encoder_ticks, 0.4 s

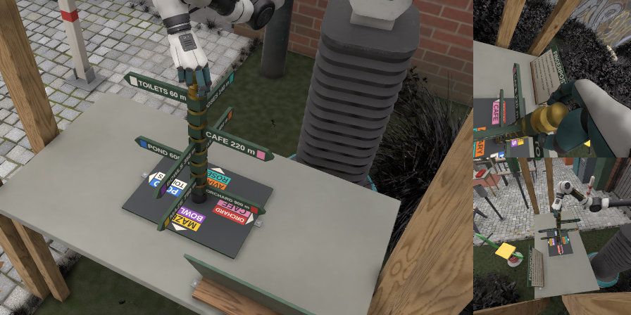R joints 67 30 58 48 -106 -48, 598 -413 462, 0 0 -100, 71 71 0, 47, tips 14 16 124, 24 78 125, 6 78 125, -10 40 66, -22 39 59. Torso joints 448. Base. Camera 1460 -90 1187, -66 -16 -73, -28 96 4
2813,2386,2709,2594,844,1496,47,14,16,124,24,78,125,6,78,125,-10,40,66,-22,39,59,448,0,0,2048

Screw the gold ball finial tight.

2916,2367,2522,2570,816,1306,47,15,16,124,23,77,125,6,78,125,-10,41,65,-21,39,59,448,0,0,2048
